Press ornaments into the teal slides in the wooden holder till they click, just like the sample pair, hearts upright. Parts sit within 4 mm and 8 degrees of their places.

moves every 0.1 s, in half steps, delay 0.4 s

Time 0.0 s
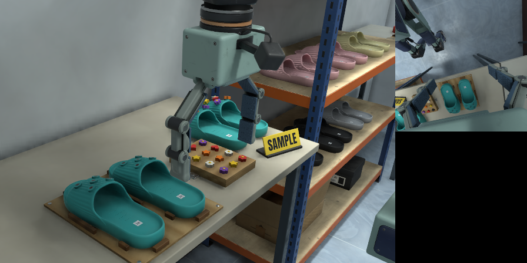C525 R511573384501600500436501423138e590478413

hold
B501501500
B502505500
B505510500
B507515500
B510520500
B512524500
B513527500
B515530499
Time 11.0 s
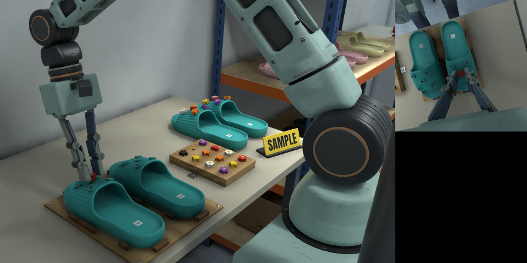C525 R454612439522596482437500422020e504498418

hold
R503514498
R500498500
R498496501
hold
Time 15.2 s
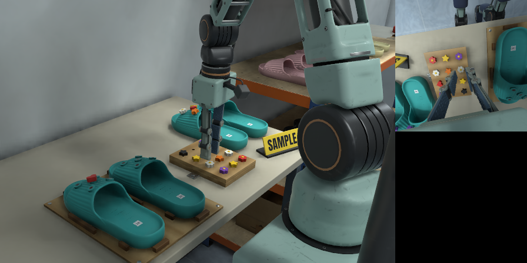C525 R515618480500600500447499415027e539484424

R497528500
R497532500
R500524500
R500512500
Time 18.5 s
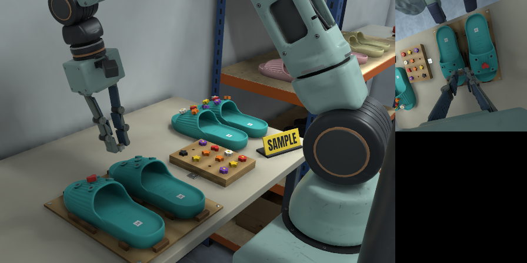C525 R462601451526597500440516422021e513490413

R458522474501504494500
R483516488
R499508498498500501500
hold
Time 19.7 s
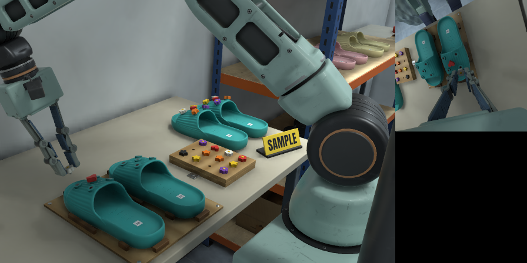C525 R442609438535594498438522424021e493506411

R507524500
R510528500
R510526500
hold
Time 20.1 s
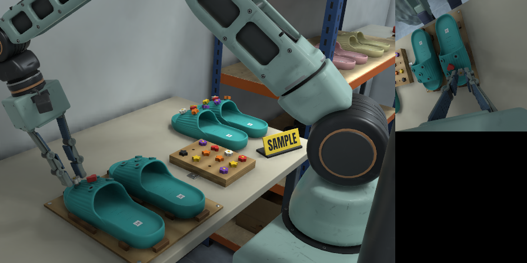C525 R444614438535594499438522424021e493506411

hold
R503512500
R498498501
R498496501
hold
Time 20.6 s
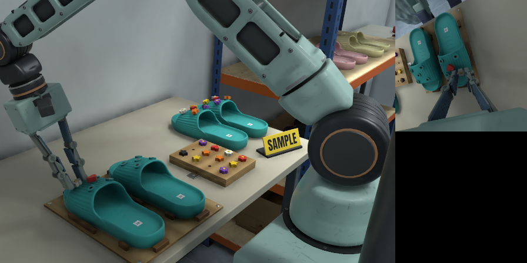C525 R445615438535594499438522425021e492506411

hold
hold
R500500500
R502502499
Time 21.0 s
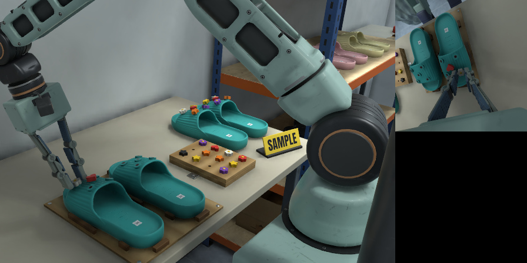C525 R445615438535594499438522425021e493507411

hold
hold
hold
R500500500500500500510
R500500500500500500506
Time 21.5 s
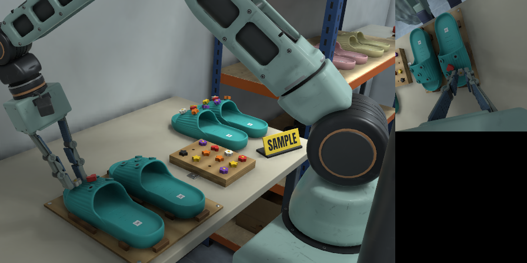C525 R445615438535594499438522425021e493506411

hold
hold
hold
hold
R498494501
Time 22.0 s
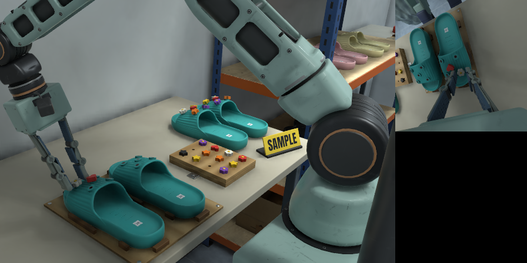C525 R445615438535594499438522425031e493506411

R494482502
R500470510501498502500
R517464522499494506500
R542466539499492508500
R563472553497488510500
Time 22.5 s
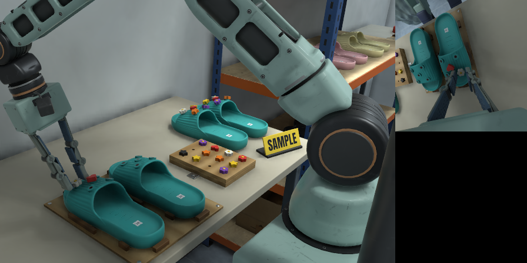C525 R445614438535594499438522424027e493506411

R574482557498488511500
R576488558498488511500
R578492556500488510500
R580496560500488510500
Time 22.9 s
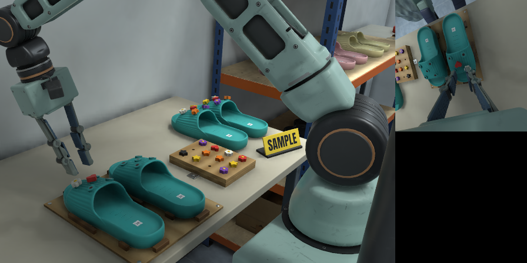C525 R448607443531595500440520422027e499500412

R579498558498488511500
R579502558497488510500
R578506556497488510500
R578510559500488510500
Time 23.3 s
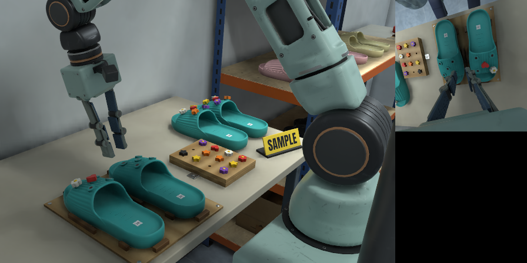C525 R465604455523597501447514417027e513491415

R579514558500488510500
R578520556498488511500
R576528553498488511500
R567538549500488510500
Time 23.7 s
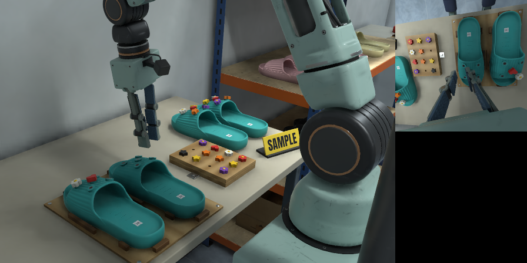C525 R482605468515599501454507412027e525486417

R551544537500488507500
R529544521499492506500
R514534509501496504500
R505516504
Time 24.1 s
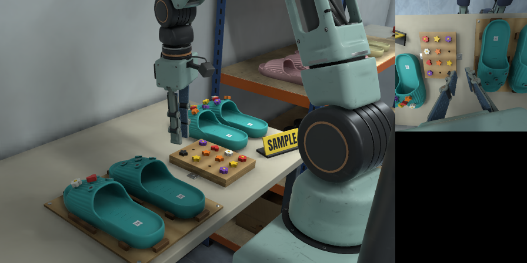C525 R499609481505600500461503408027e533484422

hold
R499500498500500500500
R500500500
hold
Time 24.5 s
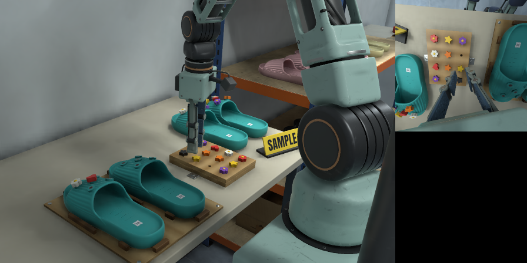C525 R507618486500600500467500406027e536487429

R500508500
R500522500500498500500
R500528500
R500526500
R500516500
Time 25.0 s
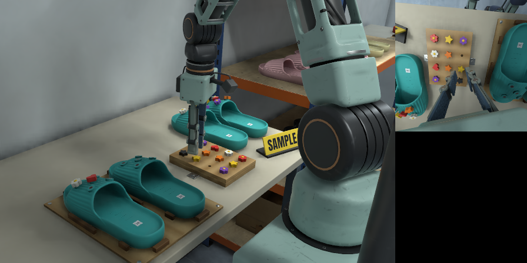C525 R507619486500600500467500406027e536487429

R500508500
hold
hold
hold
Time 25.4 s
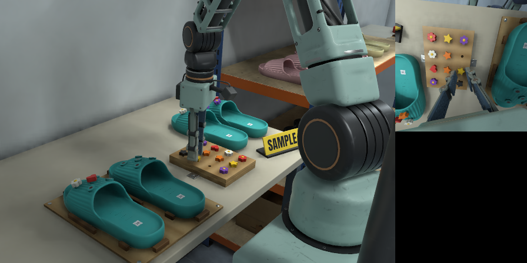C525 R507624486500600500468500405027e534489432

R500498500500500500473
hold
R500500500
hold
hold
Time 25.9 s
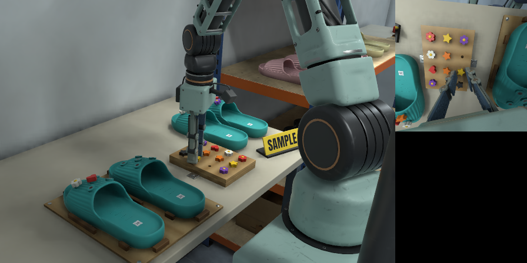C525 R507625486500600500468500405027e534490433

hold
R500494500
R500480500
R491466494497502500500
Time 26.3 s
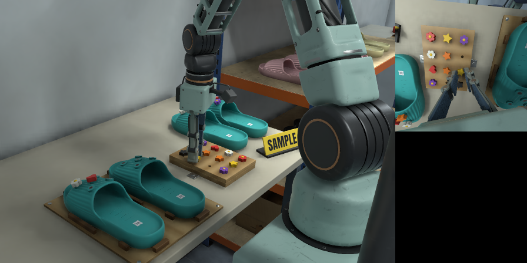C525 R507625486500600500468500405020e534489433

R474456485493506498500
R453454475491508494500
R435456467488512494500
R421460459486512495500
